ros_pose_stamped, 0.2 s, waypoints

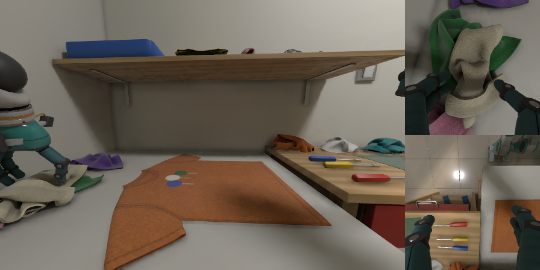R 378 -364 1017, 1 -1 -100, 1 100 -1, 126, tips 0 -75 146, 12 74 147, -12 74 147. L 494 395 828, 30 21 -93, 21 -97 -15, 73, tips 0 46 145, 12 -45 147, -12 -45 146. Base. Head 0 9. Camera 189 0 976, 99 0 -15, 0 -100 0
right_pose: {position: {x: 0.3777, y: -0.3644, z: 1.0173}, orientation: {x: 0.005, y: 1.000, z: -0.004, w: 0.004}}
right_gripper: {position: 0.1261}
right_thumb: {thumb_x: 0.0000, thumb_y: -0.0749, thumb_z: 0.1456}
right_index: {index_x: 0.0115, index_y: 0.0736, index_z: 0.1467}
right_middle: {middle_x: -0.0115, middle_y: 0.0736, middle_z: 0.1467}
left_pose: {position: {x: 0.4939, y: 0.3952, z: 0.8279}, orientation: {x: -0.979, y: -0.092, z: -0.160, w: 0.090}}
left_gripper: {position: 0.0732}
left_thumb: {thumb_x: 0.0000, thumb_y: 0.0457, thumb_z: 0.1454}
left_index: {index_x: 0.0115, index_y: -0.0446, index_z: 0.1469}
left_middle: {middle_x: -0.0115, middle_y: -0.0448, middle_z: 0.1463}
base: {forward: 0.0000, left: 0.0000, turn_left: 0.000}
head: {pan: 0.000, tilt: 0.150}

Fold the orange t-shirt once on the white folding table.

right_pose: {position: {x: 0.3777, y: -0.3643, z: 1.0171}, orientation: {x: 0.005, y: 1.000, z: -0.004, w: 0.004}}
left_pose: {position: {x: 0.4886, y: 0.3942, z: 0.8498}, orientation: {x: -0.979, y: -0.110, z: -0.149, w: 0.085}}
left_gripper: {position: 0.0727}
left_thumb: {thumb_x: 0.0000, thumb_y: 0.0459, thumb_z: 0.1454}
left_index: {index_x: 0.0115, index_y: -0.0444, index_z: 0.1470}
left_middle: {middle_x: -0.0115, middle_y: -0.0452, middle_z: 0.1467}
